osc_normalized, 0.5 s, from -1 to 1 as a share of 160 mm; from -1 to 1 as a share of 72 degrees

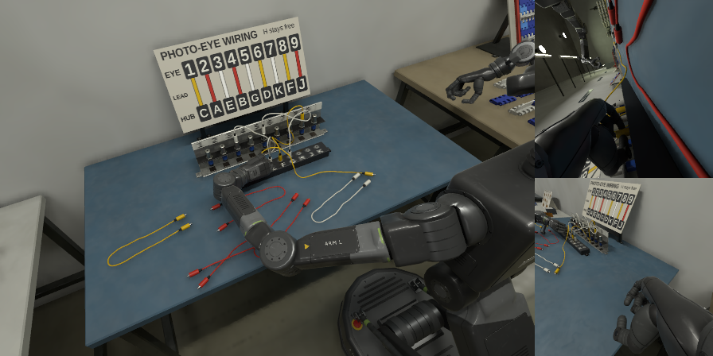R 431 -350 163, -21 42 -88, 89 46 0, 9, tips 17 30 107, 18 64 107, 7 44 74, -10 40 66, -21 39 60. L 594 378 45, 84 -39 -39, 36 92 -13, 1, tips 16 -35 105, 19 -57 107, 6 -45 62, -10 -43 55, -22 -42 51. Base. Camera -118 625 785, 63 -24 -74, -41 -91 -6

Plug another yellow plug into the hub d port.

[0.007, 0.005, -0.002, 0.000, 0.000, 0.000, 0.81, 0.000, 0.000, 0.000, 0.000, 0.000, 0.000, 0.000, 0.000, 0.000, 0.000, 0.000, 0.000, 0.000, 0.000, 0.000, -0.006, -0.002, 0.079, 0.074, -0.029, -0.001, 0.92, -0.039, 0.132, 0.071, -0.025, -0.121, 0.071, 0.000, 0.000, 0.000, 0.000, 0.000, 0.000, 0.000, 0.000, 0.000, 0.000, 0.000, 0.000]
